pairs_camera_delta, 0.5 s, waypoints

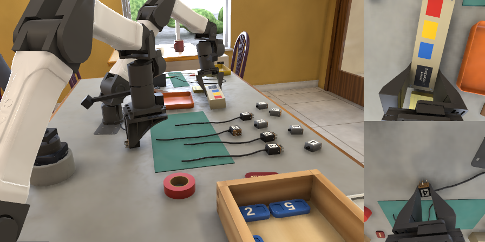R -131 51 740, 5 92 39, -33 -35 88, 24. L 118 -109 1086, 20 98 3, -98 19 6, 53. Camera 342, -5 -92 -38

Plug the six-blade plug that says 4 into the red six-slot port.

R: position x=+8 y=-68 z=-28 rotation rx=+2.8 ry=+6.5 rz=-2.0 grip=-10 | L: position x=-11 y=-57 z=-51 rotation rx=-0.2 ry=+0.5 rz=-0.3 grip=-10
